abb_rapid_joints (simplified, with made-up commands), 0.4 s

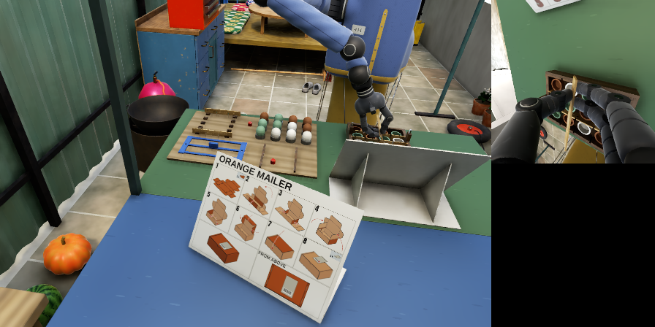R joints 105 19 -113 105 -40 20 -103, 676 173 941, -17 48 -86, 22 -83 -51, 0, tips 0 -11 176, 15 11 177, -15 9 177. Torso joints 666. Base. Camera 1977 147 1604, -75 -32 -59, -42 91 3
MoveAbsJ [104.8,19.1,-112.9,104.6,-39.9,20.1,-103.3], v10, fine, tool0;
g_MoveTo 0.0;
Set_thumb [0.0,-10.6,176.0];
Set_index [15.2,11.0,177.3];
Set_middle [-15.2,9.2,177.0];
Set_torso [666.3];
Set_base [0.0,0.0,0.0];

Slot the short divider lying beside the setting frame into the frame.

MoveAbsJ [110.7,5.7,-114.5,101.4,-51.6,21.2,-96.7], v150, fine, tool0;
Set_thumb [0.0,7.7,166.6];
Set_index [15.2,-2.5,171.4];
Set_middle [-15.2,-3.0,171.4];
